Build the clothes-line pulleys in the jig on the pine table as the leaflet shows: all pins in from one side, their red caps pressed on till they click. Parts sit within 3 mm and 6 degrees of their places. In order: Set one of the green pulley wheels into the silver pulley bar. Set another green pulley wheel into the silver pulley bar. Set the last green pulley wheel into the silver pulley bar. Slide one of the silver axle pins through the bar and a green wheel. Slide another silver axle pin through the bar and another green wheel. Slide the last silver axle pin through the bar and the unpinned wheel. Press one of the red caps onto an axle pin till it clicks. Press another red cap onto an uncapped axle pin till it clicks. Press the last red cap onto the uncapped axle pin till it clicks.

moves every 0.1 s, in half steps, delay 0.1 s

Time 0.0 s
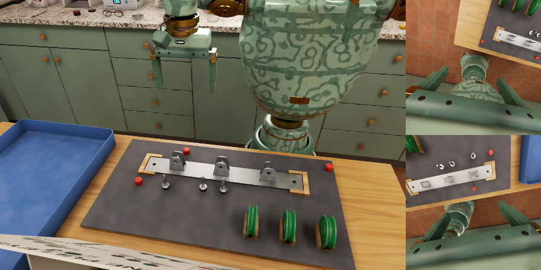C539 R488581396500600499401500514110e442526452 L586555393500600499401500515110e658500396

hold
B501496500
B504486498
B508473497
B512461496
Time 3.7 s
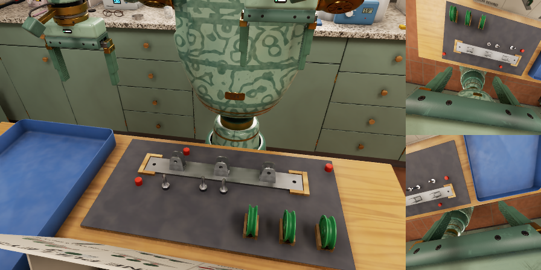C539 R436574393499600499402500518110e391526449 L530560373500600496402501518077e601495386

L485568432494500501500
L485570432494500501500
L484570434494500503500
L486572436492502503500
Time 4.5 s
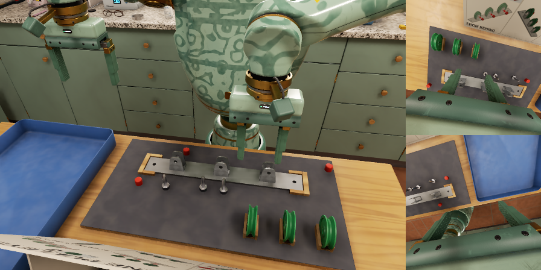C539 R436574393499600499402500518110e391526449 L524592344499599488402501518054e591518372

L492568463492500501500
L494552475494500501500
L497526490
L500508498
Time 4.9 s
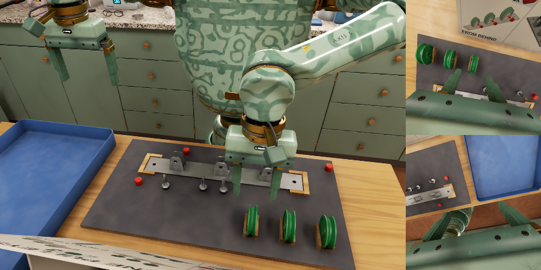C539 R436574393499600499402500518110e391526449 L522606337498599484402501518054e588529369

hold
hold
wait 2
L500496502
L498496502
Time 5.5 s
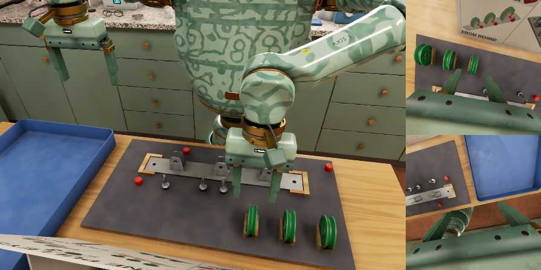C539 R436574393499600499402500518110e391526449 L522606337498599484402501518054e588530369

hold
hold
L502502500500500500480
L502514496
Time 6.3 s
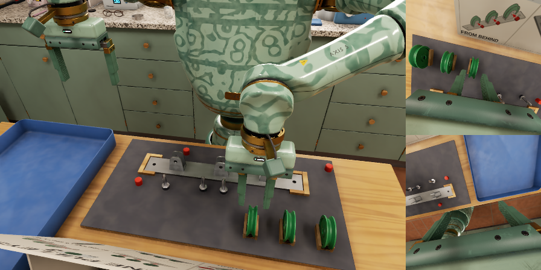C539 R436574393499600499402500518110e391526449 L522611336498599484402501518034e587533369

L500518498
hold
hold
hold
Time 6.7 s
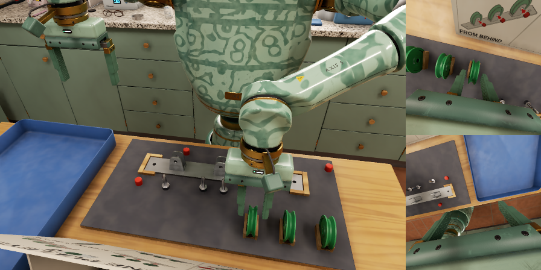C539 R436574393499600499402500518110e391526449 L522616335498599484402501518034e586536369

L500500502500498502466
hold
L502498500500500500500
L502498500
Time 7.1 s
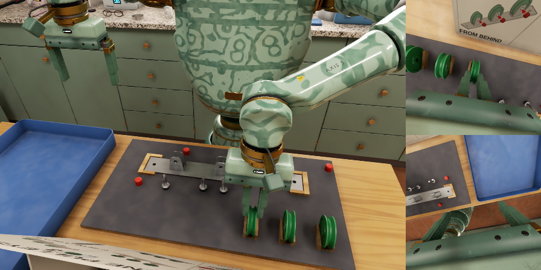C539 R436574393499600499402500518110e391526449 L522616335497599484402500518015e586536369

hold
hold
L500486502
L500472502500502500500
L498468504498510500500
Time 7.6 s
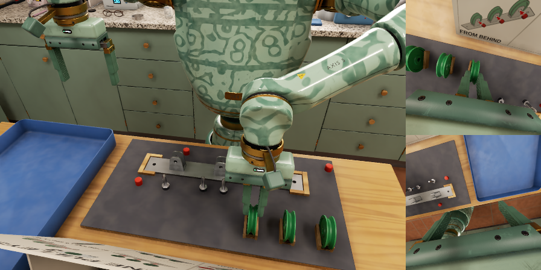C539 R436574393499600499402500518110e391526449 L522614335497599484402500518015e586536369

L495470508496520500500
L491478511496530498500
L489482513496534498500
L486484515494536499500
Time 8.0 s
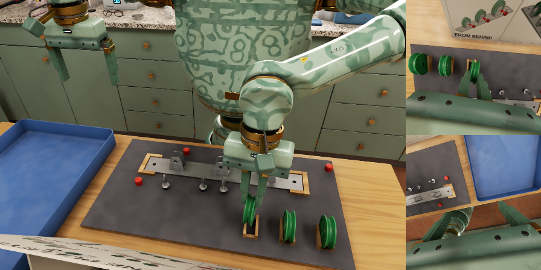C539 R436574393499600499402500518110e391526449 L521608337495598482406502535015e588533369

L484486519494536499500
L482486522496536498500
L480486522496536498500
L480486524496536498500
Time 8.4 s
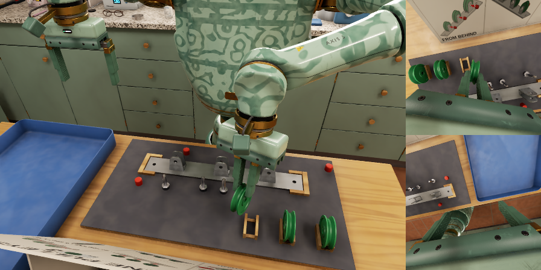C539 R436574393499600499402500518110e391526449 L517605340491598480420505559015e589532369

L477486528496536498500
L473486531496536498500e486490501
L471488533496536496500
L468488535498538496500
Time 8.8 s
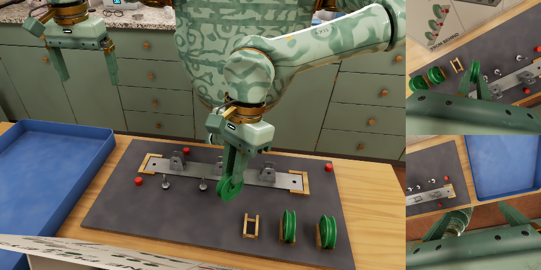C539 R436574393499600499402500518110e391526449 L511602346488597480439509579015e587531369

L466488537500536496500
L464490541500536496500
L461490544500536496500
L459492548502536496500
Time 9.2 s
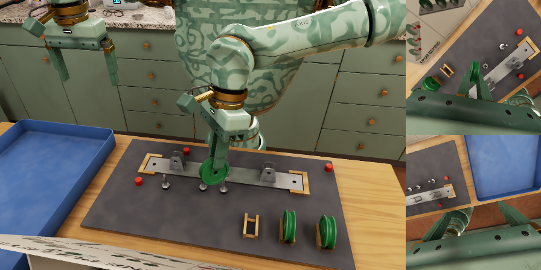C539 R436574393499600499402500518110e391526449 L504600355486598483464511593015e582531369

L455494550502536496500
L453496552505536494500
L450498555507534495500
L450504557510534497500
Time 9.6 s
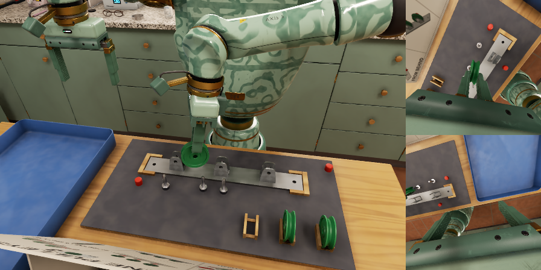C539 R436574393499600499402500518110e391526449 L493599366487599490492509599015e573532370

L452508556510534497500
L459510544508528499500
L468510535508522499500
L484504520506512501500
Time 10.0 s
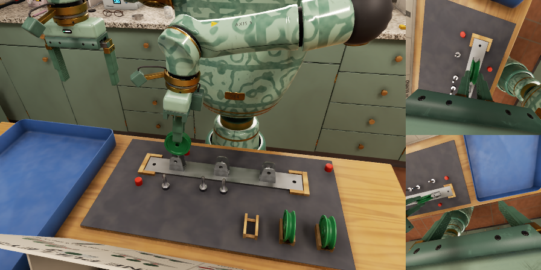C539 R436574393499600499402500518110e391526449 L483601377488599501515501599015e562536372

hold
L502500500
hold
hold
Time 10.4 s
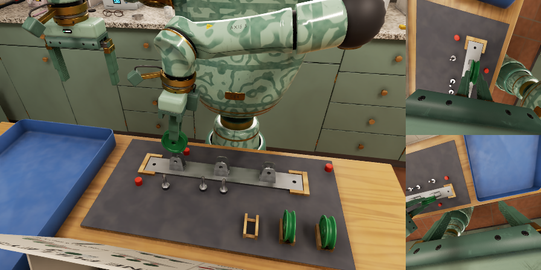C539 R436574393499600499402500518110e391526449 L482602378488599503518499598015e560537372

hold
L500502498
L501508494
L501516494
L500524498
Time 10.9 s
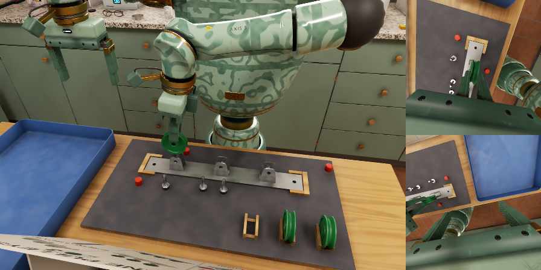C539 R436574393499600499402500518110e391526449 L482603378488599503518499598015e560538372

L500538500502500500500
L500546502
L500540500
L500528500
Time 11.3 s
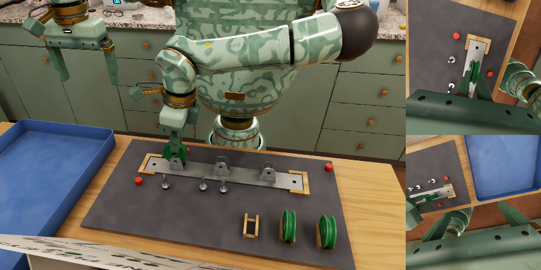C539 R436574393499600499402500518110e391526449 L482611377488599504518498598015e559544372

L500514502
hold
hold
L500500500500500500525
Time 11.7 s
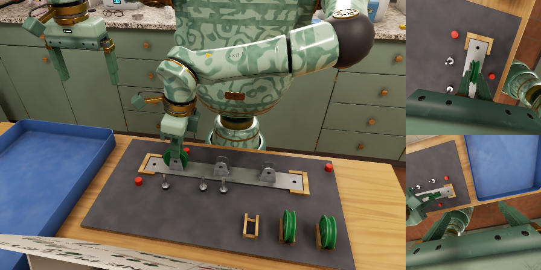C539 R436574393499600499402500518110e391526449 L482615377488599504518499598015e559546373

hold
hold
hold
L502496502
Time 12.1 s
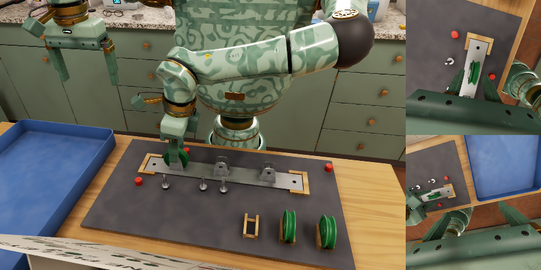C539 R436574393499600499402500518110e391526449 L482615377488599504518499598040e559546373

L502484500
L504472498500498500500
L511468495500490500500
L517470490500480498500
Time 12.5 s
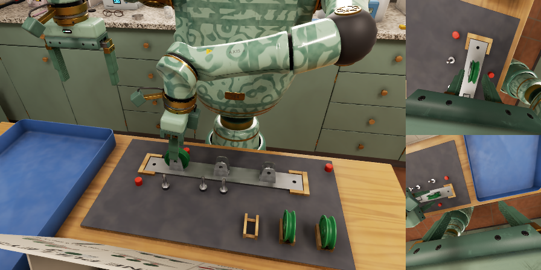C539 R436574393499600499402500518110e391526449 L482613377488599504518499598040e560544372

L524474482500470498500
L532480477500466498500
L539484472502464498500
L542484466502464498514
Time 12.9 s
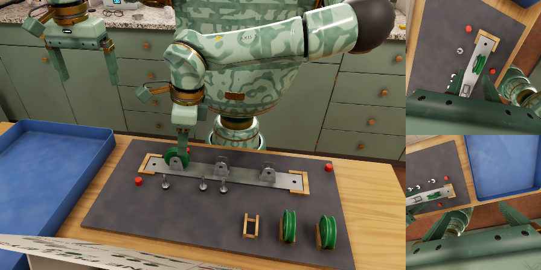C539 R436574393500600499402500518110e391526449 L487606373488599501497499600040e564538371

L546484462500464498500
L550486461500464496500
L555488457502464496500
L557488455502464498500
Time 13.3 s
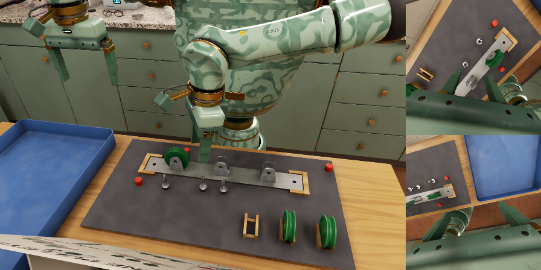C539 R436574393500600499402500518110e391526449 L497603365489599499469498595054e573533369

L559490454500464498500
L561490452500464498500
L559492452500464498500
L559496454500466496500
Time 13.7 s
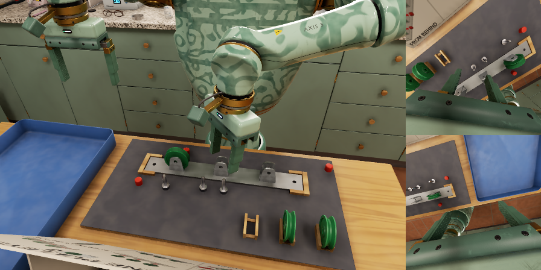C539 R436574393500600499402500518110e391526449 L510601355491600497444498583054e584530369

L559498454500464496500
L557498455500464498500
L555502457500464498500
L550504459500464498500
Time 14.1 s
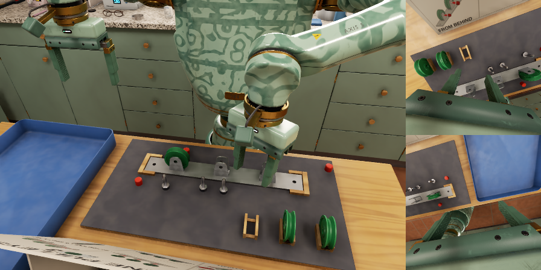C539 R436574393500600499402500518110e391526449 L523600344494600495424498565054e593528370

L546508462500464498500
L541510468500464498500e514494503
L537514472500464498500
L530516477500466498500
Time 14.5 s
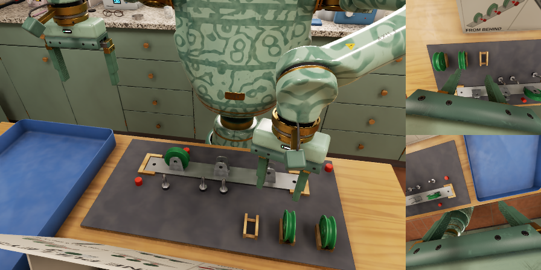C539 R436574393499600499402500518110e391526449 L534602336496600495409499541054e597528371

L524516482500472498500
L515512489500478498500
L507506495500486500500
L502502500500496500500
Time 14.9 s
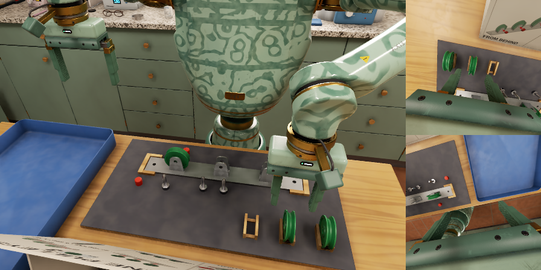C539 R436574393499600499402500518110e391526449 L539606332499600495402500520054e598529371

hold
hold
L500512500500500500480
L500526500
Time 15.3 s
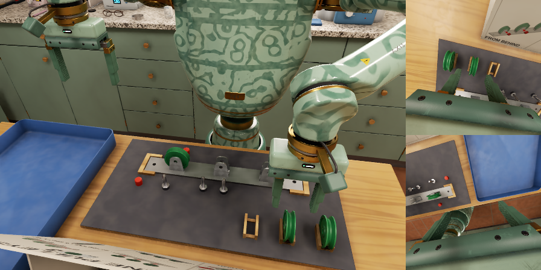C539 R436574393499600499402500518110e391526449 L539606332499600495402500518054e598529371

L500536500
L500540500
L500530500
L502516500
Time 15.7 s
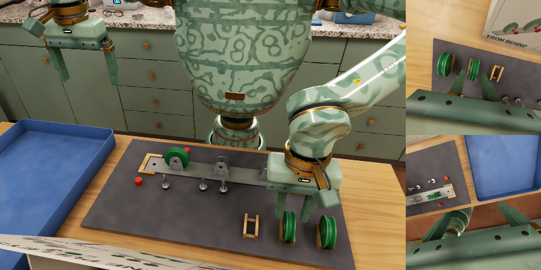C539 R436574393499600499402500518110e391526449 L539614331499600495402500518034e597534370

L502506500
hold
hold
L500500502500500500466
hold
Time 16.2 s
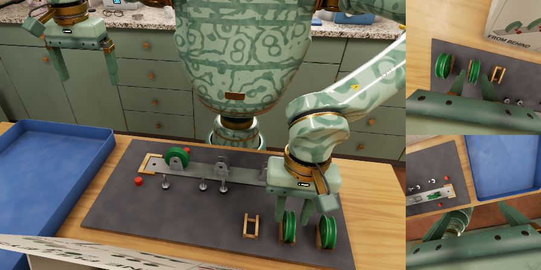C539 R436574393499600499402500518110e391526449 L539616331499600495402500518034e597535370

hold
L500498500
hold
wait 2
L500486500
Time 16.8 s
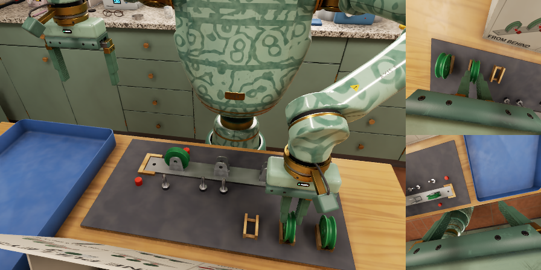C539 R436574393499600499402500518110e391526449 L539616331499600495402500518015e597535370

L500472502500502500500
L497464506500510500500
L495462510500520498500
L491466513500528498500
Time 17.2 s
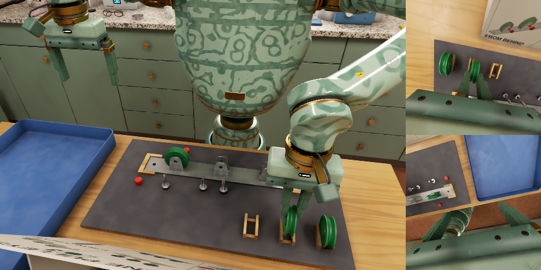C539 R436574393499600499402500518110e391526449 L539610332499600495403500523015e598532370

L486472517500534498500
L484474522502536498500
L481476526502536498500
L481480528502536498500
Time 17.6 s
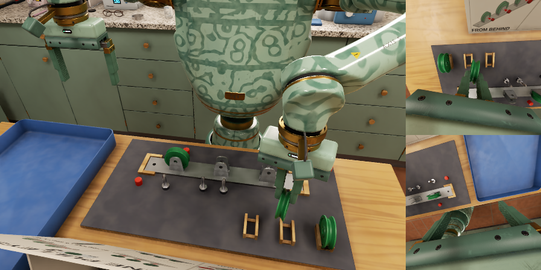C539 R436574393499600499402500518110e391526449 L536604336499600496412501547015e598530370

L477482530502536500500
L477484532500536500500e492486501
L475484534500536498500e488486501
L474486538502536498500
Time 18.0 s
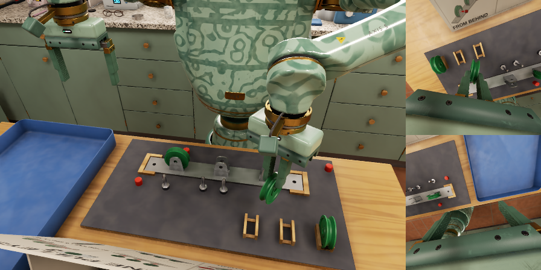C539 R436574393499600499402500518110e391525449 L531600342499600496428502570015e596528371

L472490539502536498500
L472492539502536498500
L472494541502536498500
L470496541502536500500
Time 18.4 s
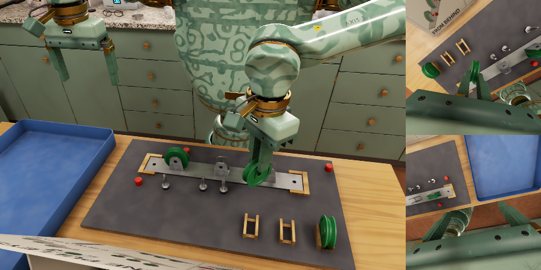C539 R436574393499600499402500518110e391526449 L524598351499600498451501587015e593527370

L470498541502536500500
L470500541500536500500
L470504541500536498500
L472506539502534498500
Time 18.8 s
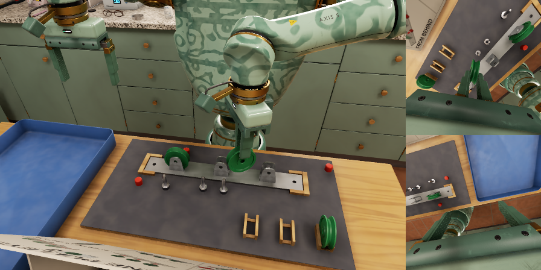C539 R436574393499600499402500518110e391526449 L518598360500600499477501597015e588528370

L472508541502536500500
L472510539500536500500
L474512538500534500500
L479512532502530500500
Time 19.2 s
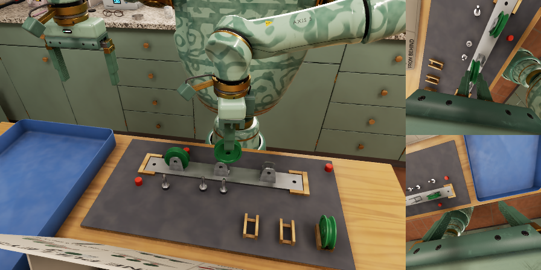C539 R436574393499600499402500518110e391526449 L512600367500600499501501600015e582530369

L484508522502524500500
L491504511500512500500
hold
L502500502
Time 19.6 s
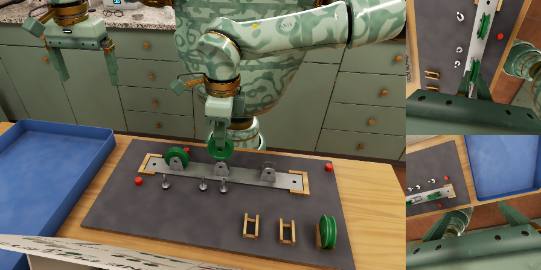C539 R436574393499600499402500518110e391526449 L508602372501600500518500598015e578533369

hold
hold
L502502500
L504508500
L506516501498500500500
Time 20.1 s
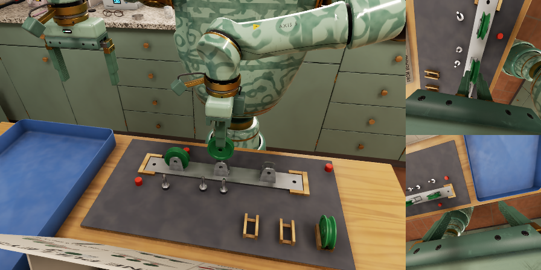C539 R436574393499600499402500518110e391526449 L508602372501600500518500598015e578533369

L504522500
L502536502
L500548502
L500542500
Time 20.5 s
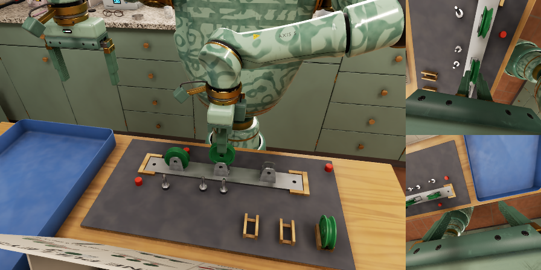C539 R436574393499600499402500518110e391526449 L509608372501600499518501598015e578537369

L500526502
L500512502
hold
hold
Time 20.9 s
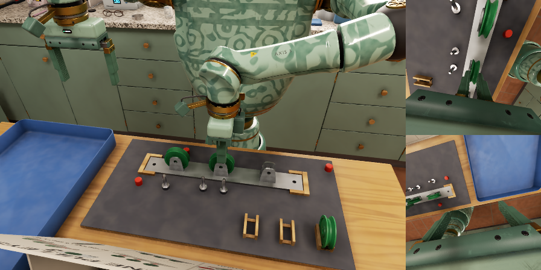C539 R436574393499600499402500518110e391526449 L509615372501600499518501598015e578541369

hold
L500500500500500500525
hold
hold
hold
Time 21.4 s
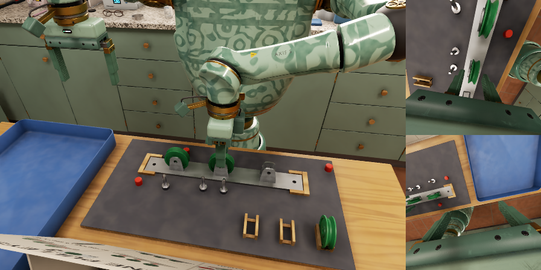C539 R436574393499600499402500518110e391526449 L509615372501600499518501598040e578541369

L502490500
L502476500
L504468496500494500500
L511466491500486500500
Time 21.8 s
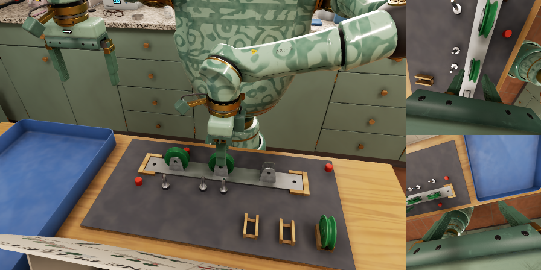C539 R436574393499600499402500518110e391526449 L509612372501600499518501598040e578540369

L518468484500476500500
L524476478500468500500
L531480473502464500500
L533482469502464500500
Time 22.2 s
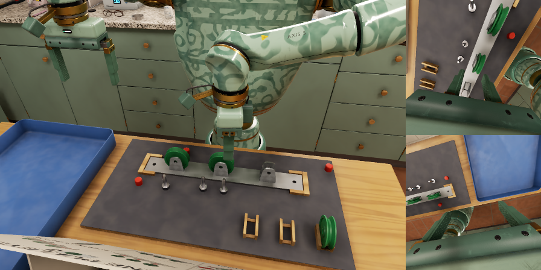C539 R436574393499600499402500518110e391526449 L513606369501600499501501600040e582534369

L535484467500464498514
L535486467500464498500
L538488466500464500500
L540490464500464500500
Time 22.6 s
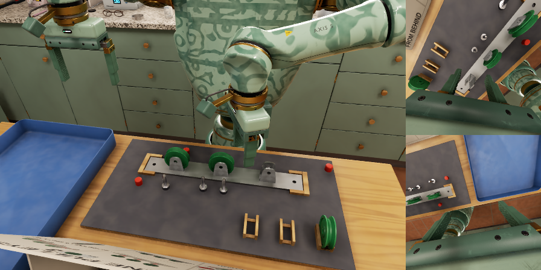C539 R436574393499600499402500518110e391526449 L520602362501600500473500596054e589530369

L542492462500464498500
L542494460500464498500
L542496460500464498500
L542498460500466500500
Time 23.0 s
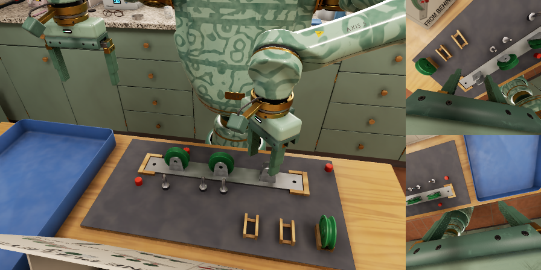C539 R436574393499600499402500518110e391526449 L529601353501600501447500585054e596528370

L542500460500466500500
L544500460500464498500
L544502460500464498500
L542504460500464500500
